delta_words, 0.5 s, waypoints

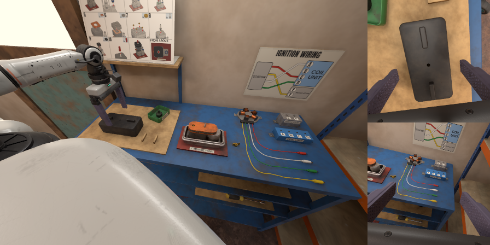R 398 136 -21, 14 50 86, 99 -5 -13, 128. L -321 387 477, 0 100 0, -19 0 -98, 121. Base. Head 42 43. Camera 494, 0 68 73, 100 0 0

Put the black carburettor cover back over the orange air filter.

R right 0 L right 1 down 53 tipaway 0 B500500500
